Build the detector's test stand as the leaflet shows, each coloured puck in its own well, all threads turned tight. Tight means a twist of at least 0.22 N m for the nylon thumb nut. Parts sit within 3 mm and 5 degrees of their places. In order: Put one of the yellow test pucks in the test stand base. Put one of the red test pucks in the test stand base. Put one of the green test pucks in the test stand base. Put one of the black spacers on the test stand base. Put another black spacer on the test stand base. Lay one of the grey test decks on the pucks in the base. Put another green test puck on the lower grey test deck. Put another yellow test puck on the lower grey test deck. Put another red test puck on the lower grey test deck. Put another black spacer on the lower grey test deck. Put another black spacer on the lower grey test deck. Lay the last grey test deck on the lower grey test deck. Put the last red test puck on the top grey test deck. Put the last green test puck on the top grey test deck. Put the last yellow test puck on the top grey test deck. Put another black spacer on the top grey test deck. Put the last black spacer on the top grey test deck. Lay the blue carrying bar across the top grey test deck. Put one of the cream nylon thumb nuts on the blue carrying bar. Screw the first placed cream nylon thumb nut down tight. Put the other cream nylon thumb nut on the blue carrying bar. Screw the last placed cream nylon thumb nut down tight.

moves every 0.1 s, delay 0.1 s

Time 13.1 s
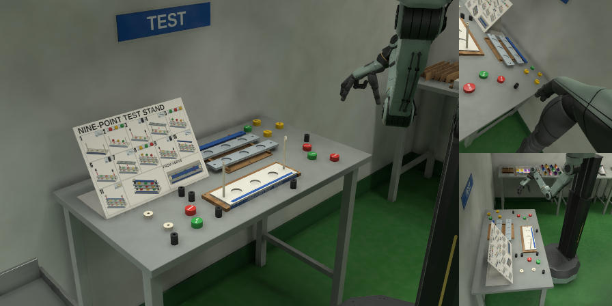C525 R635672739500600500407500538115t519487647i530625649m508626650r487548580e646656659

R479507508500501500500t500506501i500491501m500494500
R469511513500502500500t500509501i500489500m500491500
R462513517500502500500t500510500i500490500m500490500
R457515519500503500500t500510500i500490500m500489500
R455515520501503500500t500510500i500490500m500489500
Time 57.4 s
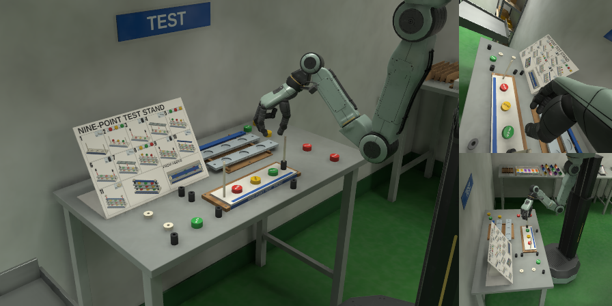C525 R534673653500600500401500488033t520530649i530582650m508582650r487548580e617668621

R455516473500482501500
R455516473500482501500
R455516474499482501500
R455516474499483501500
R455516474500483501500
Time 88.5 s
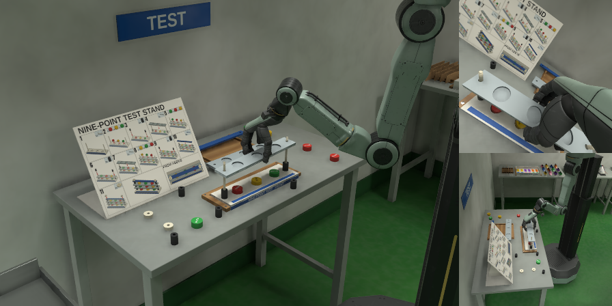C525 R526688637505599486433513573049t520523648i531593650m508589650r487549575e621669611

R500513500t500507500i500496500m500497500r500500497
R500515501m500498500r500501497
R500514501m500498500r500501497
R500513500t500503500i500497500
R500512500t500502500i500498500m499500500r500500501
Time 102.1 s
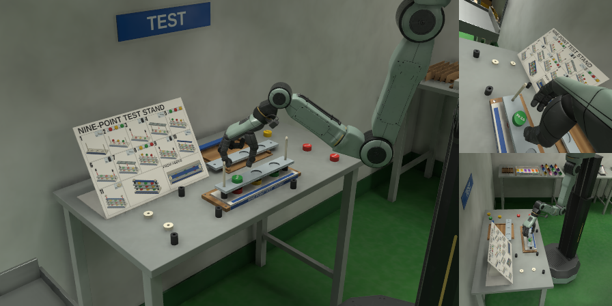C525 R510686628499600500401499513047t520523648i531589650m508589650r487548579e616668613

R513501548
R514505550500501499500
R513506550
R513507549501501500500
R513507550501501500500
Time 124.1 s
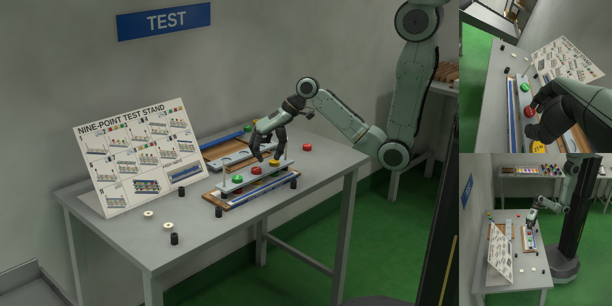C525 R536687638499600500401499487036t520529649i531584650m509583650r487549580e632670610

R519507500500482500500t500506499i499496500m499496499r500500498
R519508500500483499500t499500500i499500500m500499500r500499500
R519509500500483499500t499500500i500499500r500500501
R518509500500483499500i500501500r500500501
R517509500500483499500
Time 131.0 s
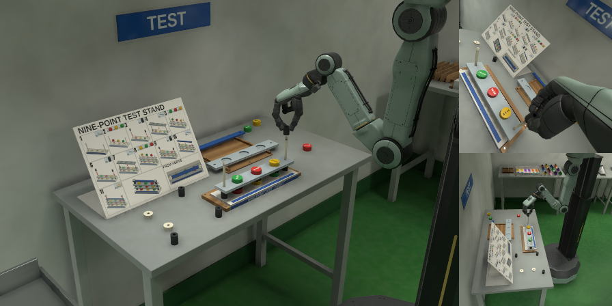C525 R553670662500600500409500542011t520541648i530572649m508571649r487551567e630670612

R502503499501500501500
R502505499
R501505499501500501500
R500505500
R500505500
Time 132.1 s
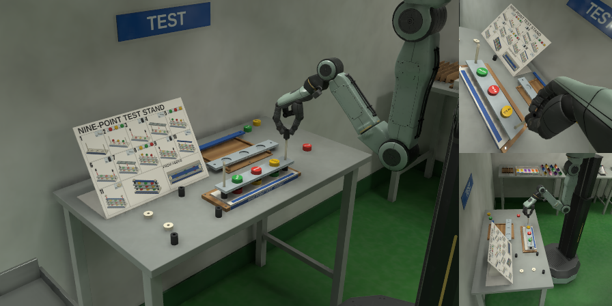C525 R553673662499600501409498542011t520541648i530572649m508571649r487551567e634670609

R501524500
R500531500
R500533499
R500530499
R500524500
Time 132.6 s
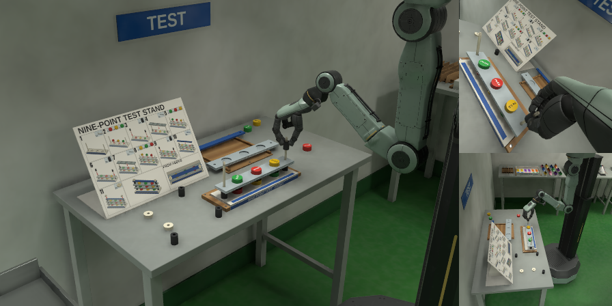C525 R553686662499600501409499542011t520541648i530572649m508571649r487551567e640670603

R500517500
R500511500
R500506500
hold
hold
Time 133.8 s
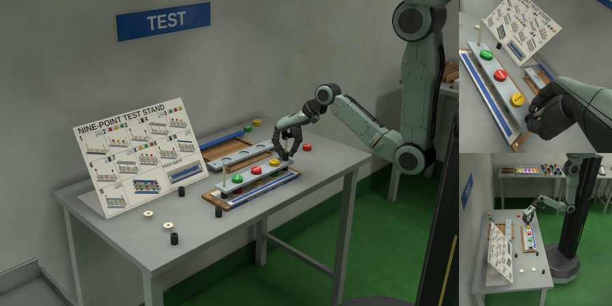C525 R553695662499600501409498542015t520539648i531574650m508572650r487551567e643669600

Rt500497500i500503500m500503500
Ri500504500m500503500
Ri500502500m500503500r500499502
Rm500502500r500498506
R500494500t500496500i500502500m500504500r500497508
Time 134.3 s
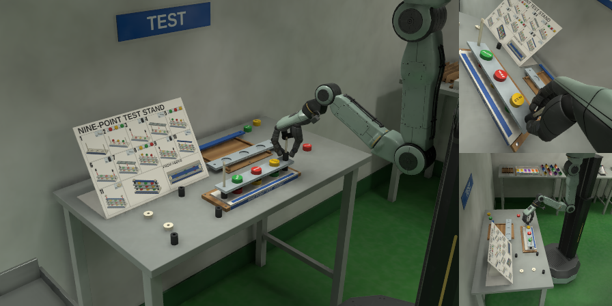C525 R553695662499600501409498542021t520536648i531577650m508576650r487551568e643669600

R500482500t500495500i500504500m500505500r500498508
R500469500r500499506
R500458500r500500504
R497453497
R493454492499498499500
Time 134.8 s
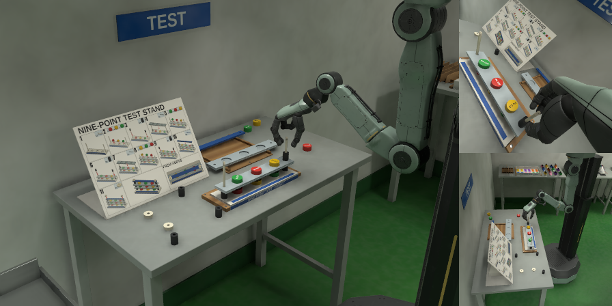C525 R553682662498600502409498542030t520532648i531581650m508581650r487548578e639670604

R486461484t500498500i500501500m500501500
R479473476499498499500
R473485468
R468496463500498500500
R466503460500497500500
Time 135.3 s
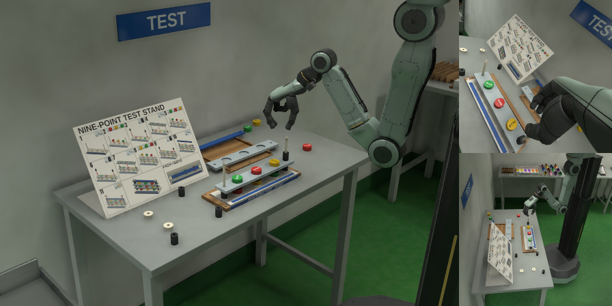C525 R542664649499600501408499539033t519530648i531582650m508582650r487548579e624669614

R466506459499497500500
R465506459499497501500
R464506459499498501500
R464506458499498500500
R465506458499497500500
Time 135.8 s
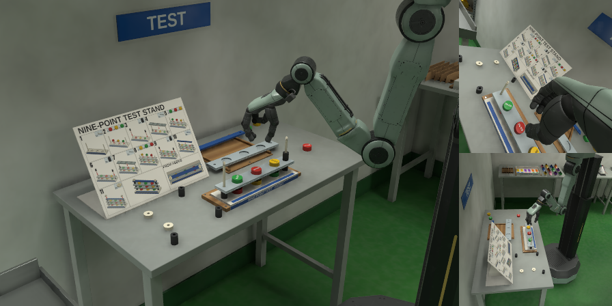C525 R525667629500600501406499535033t519530648i531582650m508582650r487548579e617669612

R465506459499497501500
R465506459499498501500
R465508459499498501500
R466512461500497501500
R470520465
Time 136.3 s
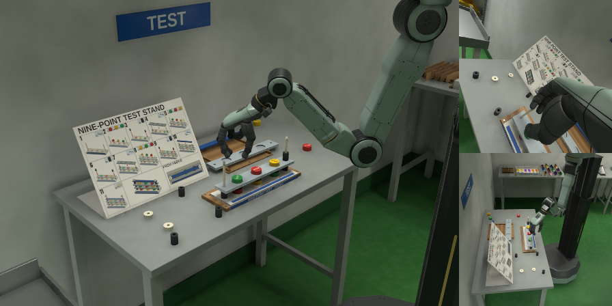C525 R506670605500600500405500531033t519530648i531582650m508582650r487548579e603665606

R476530473499498500500
R484537482
R492540491499499501500
R497539498
R499534500
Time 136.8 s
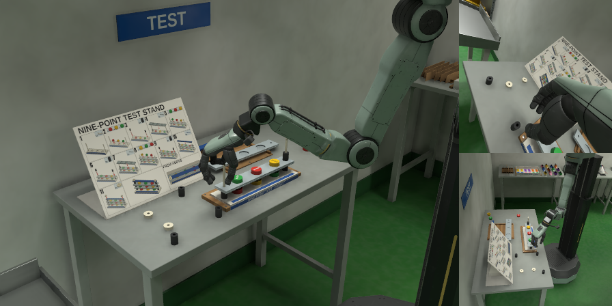C525 R494687592501600501404501528033t519530648i531582650m508582650r487548579e601664603

R501527501
R501518502
R500511502
R500505501
hold
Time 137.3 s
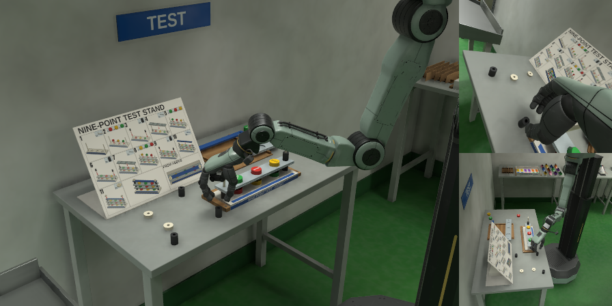C525 R494699592500600500404500528033t519530648i531582650m508582650r487548579e605666604

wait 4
R500501500
hold
hold
hold
R500508500
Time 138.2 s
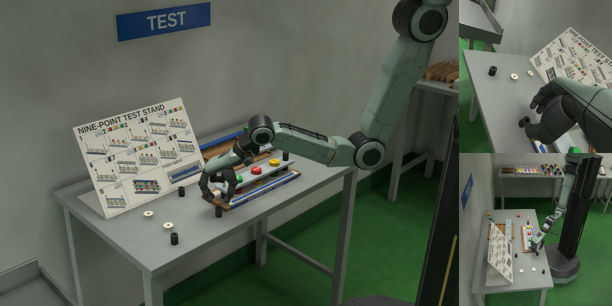C525 R494700592500600500404500528033t519530648i531582650m508582650r487548579e606666604

R500515500
R500517500
R500516500i500499500m500498500
R500512500i500499500m500499500
R500508500t500505499i500497499m500497499r500500499
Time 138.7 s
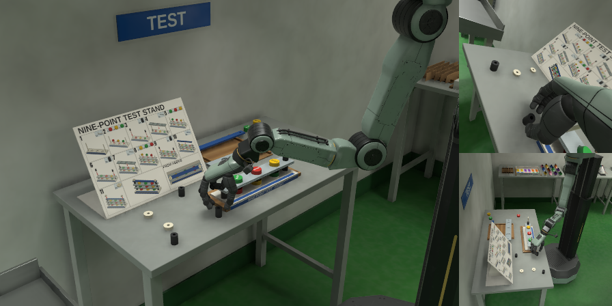C525 R494707592500600500404500528033t519530648i531582650m508582650r487548579e607666604

R500504500t500502500i500499500m500499500r500500501
Rt500502500i500499500m500498500r500501500
Rt501506499i499497500m500496499r500501497
Rt500500501i500499500m500499500r500500501
Rt500502501i500496501m500497501r500499501
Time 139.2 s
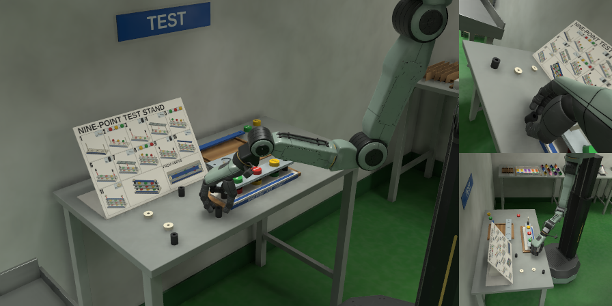C525 R494709592500600500404500528024t520535647i530578649m508577649r487549578e608667604

Rt499504501i500494501m500494501
Rt500509500i500493500m500495500
Rt500505500i500494500m500494500
Rt500499500i500498500m500499500
Rt501505498i499496498m500497498r500500499
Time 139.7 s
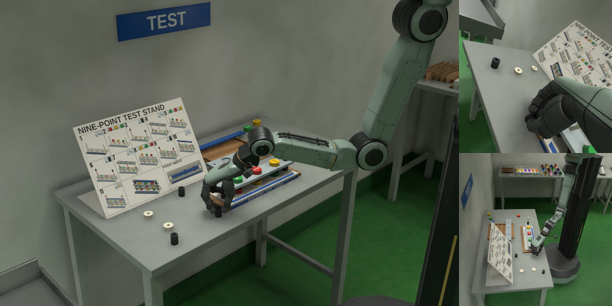C525 R494709592500600500404500528014t519539649i531573651m508573650r487548579e608667604

Rt501512496i499494497m500495497r500500497
Rt502516495i499493497m499494497r500500496
hold
Rt501513496r500500497
Rr500500497
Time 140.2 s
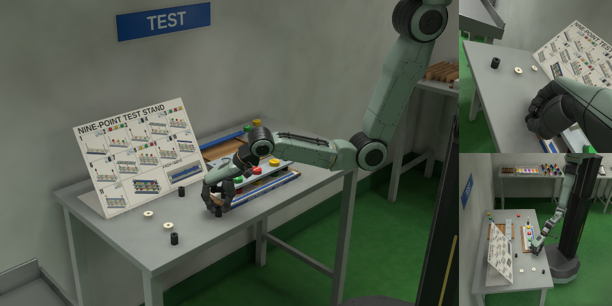C525 R494709592500600500404500528011t520541648i531571650m508571649r487548576e608667604

Rr500500497
R500498500r500501497
R500489500r500501497
R500477500500499500500
R499464501500498500500r500501497
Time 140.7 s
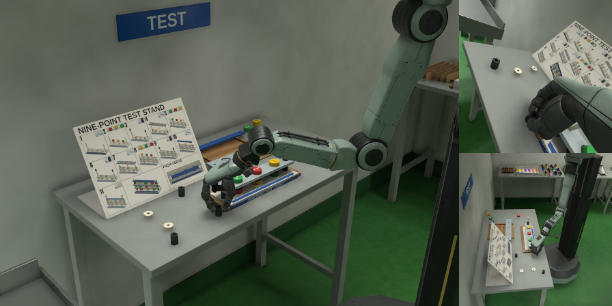C525 R494708592500600500404500528011t519541648i531571650m507571649r487549571e607666604

R500455503500497500500
R501450508500494500500
R503450513500491500500r500502499
R504452520500490499500
R505458527500490499500
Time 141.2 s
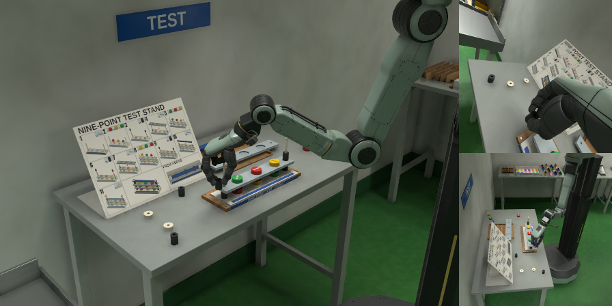C525 R495683595499600500402499518011t519541648i531571650m507571649r487551568e602665605

R505466529500491499500
R505475529500493499500
R505487525500496500500
R504497519500497500500
R502506510
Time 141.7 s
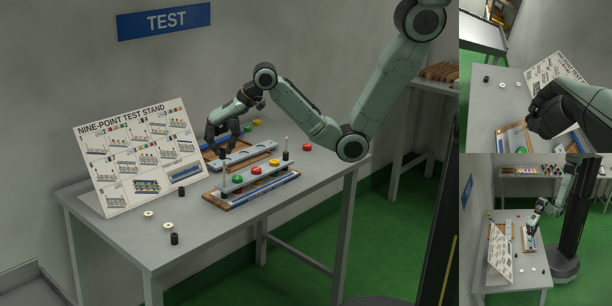C525 R498667611500600500400500504011t519541648i531571650m507571649r487552567e596663611

R501509504
R500507501
hold
hold
hold
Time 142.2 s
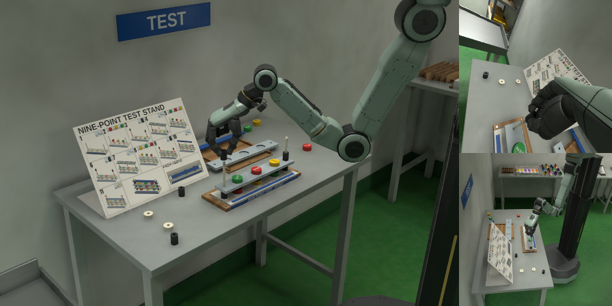C525 R498670613500600500400500503011t519541648i531571650m507571649r487552567e597663612

R501501499
R501503499500500501500
R502504499
R502505499500500501500
R501505500
R500505500
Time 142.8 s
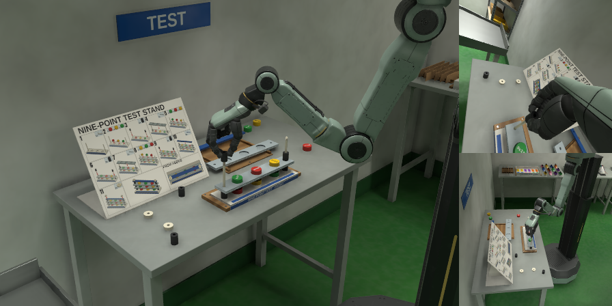C525 R499672612499600500400499503011t519541648i531571650m507571649r487552567e600664611

R499504500
hold
hold
R501502500
R501511500
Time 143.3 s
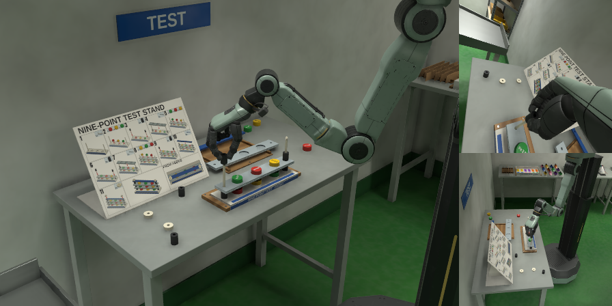C525 R498673612499600500400499503011t519541648i531571650m507571649r487552567e601665611

R500522500
R500531500
R500534500
R500530500
R500524500
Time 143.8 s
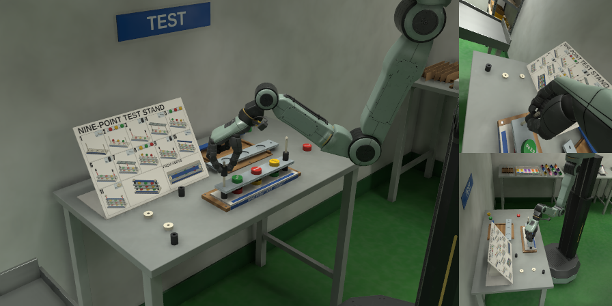C525 R498686612499600500400499503011t519541648i531571650m507571649r487552567e607666611

R501517500
R500511500i498492497m501495498
R500505500
R500502500
hold
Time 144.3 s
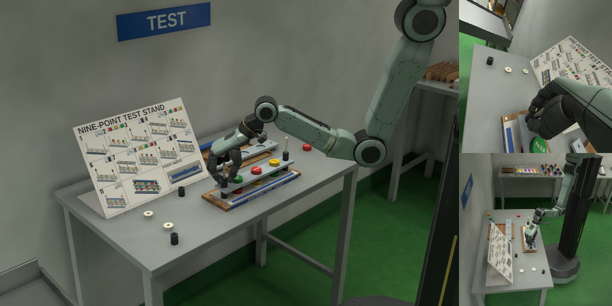C525 R498695612499600500400499503011t519541648i530571649m508571649r487552567e610667611

hold
Rt501510498i499494499m500496499
Rt500503499i500498499m500499499
Rt500499500i500500499m500500499
Ri500501500m500501500
Rm500501500
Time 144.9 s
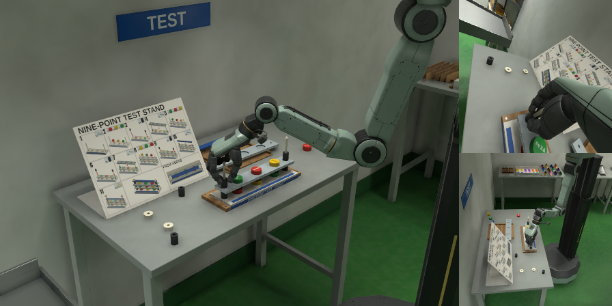C525 R498695612499600500400499503014t519539648i531572649m509572649r487552567e610667611

Rt500499500i500501500m500501500
Rt500498500i499502500m500503500
Rt500497500i499503500
Rt500498500
Ri500502500m500502500r500498504
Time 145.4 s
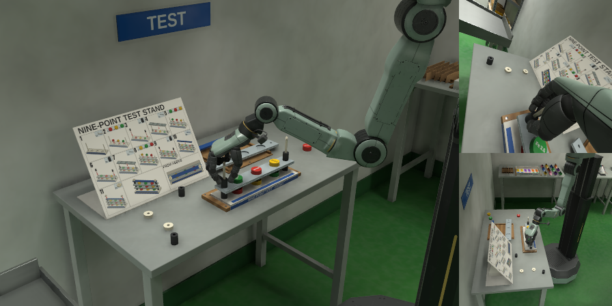C525 R498695612499600500400499503019t519537648i530575650m509575649r487552567e610667611

R500498500t501499500i501502500m500503500r500499506
R500489500t501495500i501505500m500505500r500499506
R500478500r500499507
R500466501
R500458501500501500500r500499505
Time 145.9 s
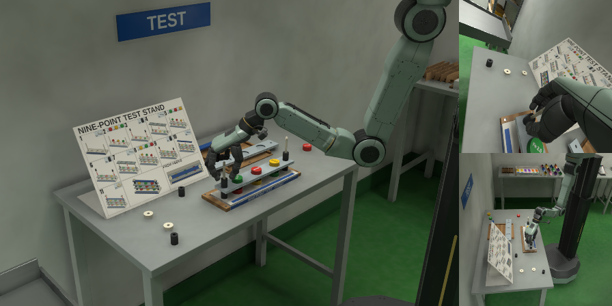C525 R498690612498600500400498503028t520532648i531580650m509580649r487550575e609667611

R501456504500505499500
R502459510500509499500t500498500i500502500m500503500
R503470518500509499500t500494500i500506500m500506500
R505484526500509499500t500491500i500509500m500509500
R508498536500510500500t500489500i500511500m500510500
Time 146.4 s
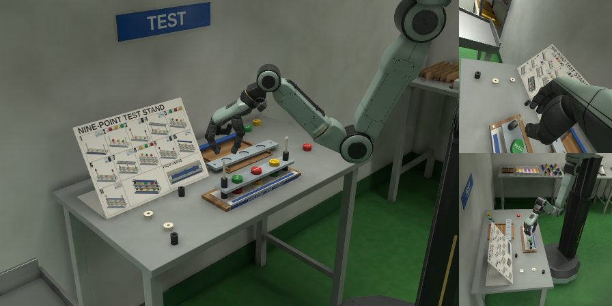C525 R500668618499600500401499515038t520528648i531585650m509585649r487549580e598664613

R509509544500511500500t500489500i500511500m500511500
R510516547500512499500t500489500i500511500m500511500
R510518546500513499500t500492500
R510520546501513500500
R510520546501512500500
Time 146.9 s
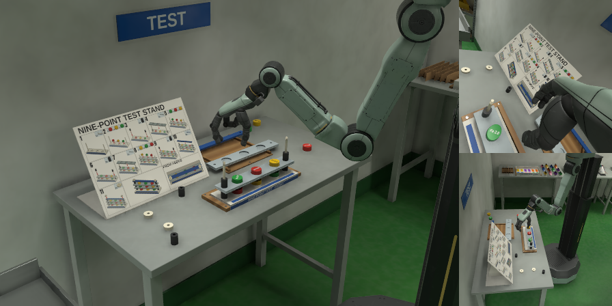C525 R504673640499600499406500534068t519513648i531600650m509600649r487549580e603665617

R510519546501512500500
R510519547501513500500
R510520547501513500500
R510520546501513500500
R510519545501512500500
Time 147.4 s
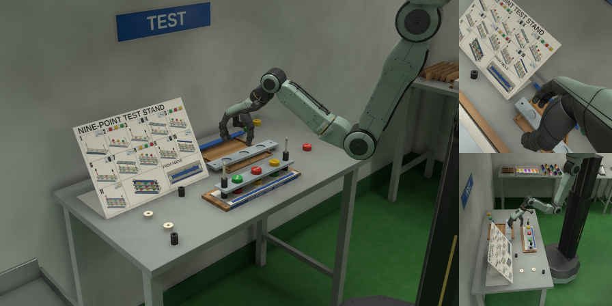C525 R510684666499600499417500556070t519512648i531601650m509601649r487549580e607666621

R510518543501512500500
R509517539501511500500
R507516533501509500500
R505514526501507500500
R503513520501505500500
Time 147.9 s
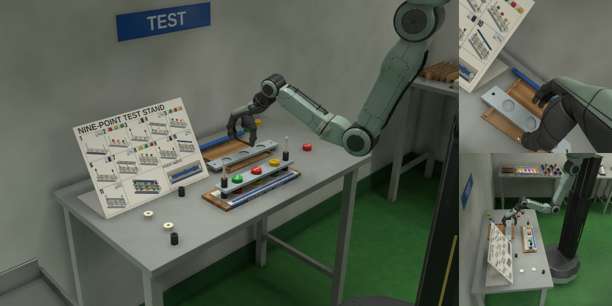C525 R515694688500600499431500572070t519512648i531601650m509601649r487549580e607665626

R502512512
R502510506
hold
R500501500500500500500
hold
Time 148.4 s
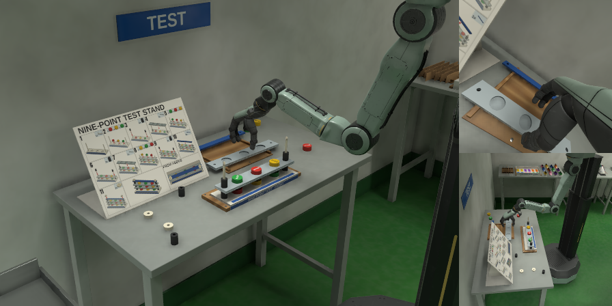C525 R516700695500600500434500575070t519512648i531601650m509601649r487549580e608665627

hold
R500509500
R500518500
R500521500
R500519500
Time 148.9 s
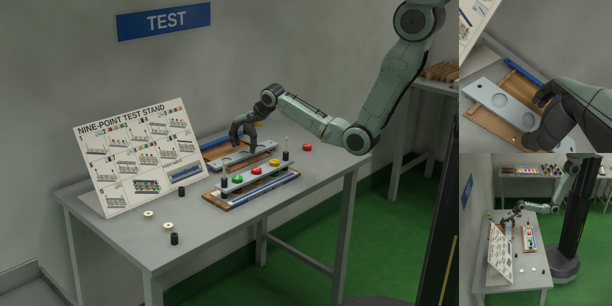C525 R516705695500600500434500575070t519512648i531601650m509601649r487549580e608665627

R501515500
R501510500
R500505500
hold
hold
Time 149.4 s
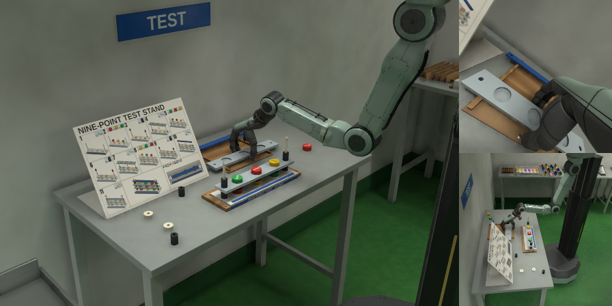C525 R516711695500600500434500575070t519512648i531601650m509601649r487549580e609666626

Rt500504500i500498500m500499500
Rt500507500i500494500m500495500
Rt500510500i500491500m500492500
Rt500511500i500490500m500490500
Rt500509500i500490500m500489500
Rt500505500i499498500m499499500r500500499
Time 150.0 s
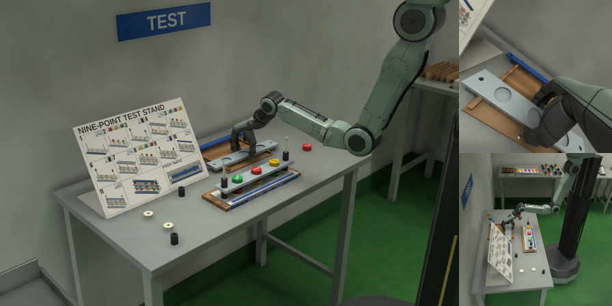C525 R516711695500600500434500575053t520520648i531592650m509592650r487549580e609666626

Rt501518497i499493499m499495498r500500496
Rt503530493i498489497m499490496
Rt503530493i499486497m500488496r500500496
Rt503531492i499482496m500484496r500500497
Ri499482497r500500497
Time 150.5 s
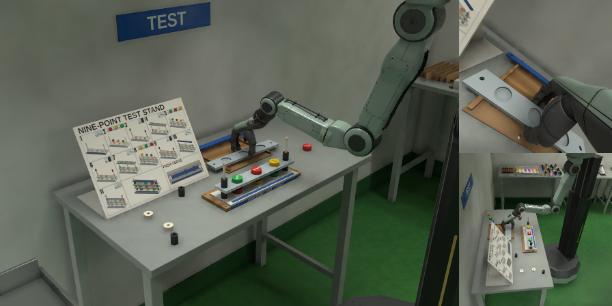C525 R516711695500600500434500575050t520523648i531592650m508592649r487549575e609666626

Rr500500497
Rr500501497
R500498500
R500489499r500501497
R500478497
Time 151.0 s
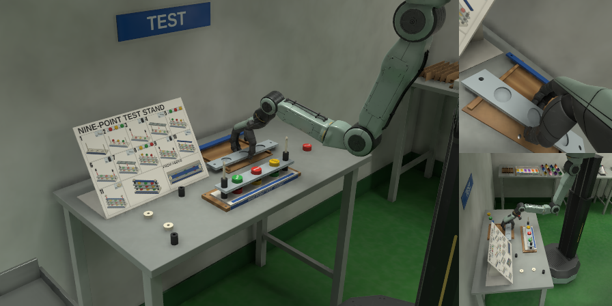C525 R516709695500600500434500575050t520522648i531591650m509592649r487550570e609666626

R501467489
R503461480r500501498
R505463470
R506467462500499500500
R507472457
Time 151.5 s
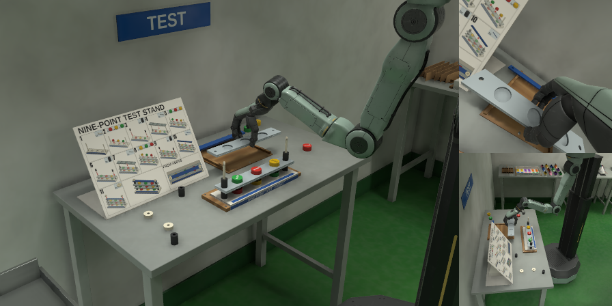C525 R518692684499600500434499575050t520522648i531591650m509592649r487551567e610666624

R507474454
R507476454
R507476454499499499500
R507477454
R507477455
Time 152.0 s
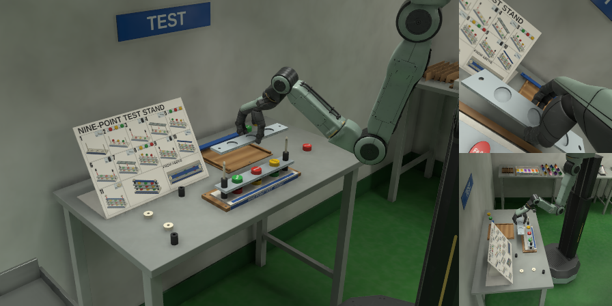C525 R522678659499600501433499574050t520522648i531591650m509592649r487551567e614668616

R506481459
R505487464
R504495471
R504502478
R503507487
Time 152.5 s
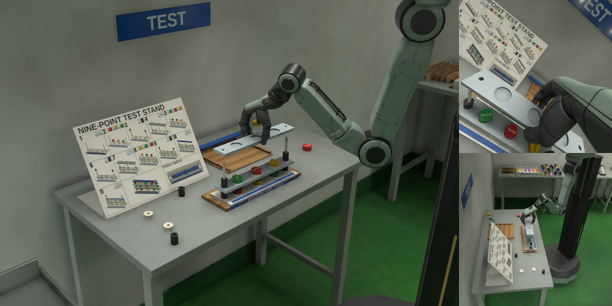C525 R525671640499600501433499574050t520522648i531591650m509592649r487551567e615668612

R501508495
R500506498
hold
hold
hold
R500501500
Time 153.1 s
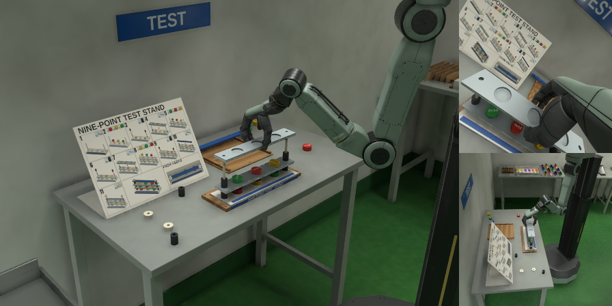C525 R525674637500600500433500574050t520522648i531591650m509592649r487551567e618669611

R500504499500500499500
R501505499
R500503500
hold
hold
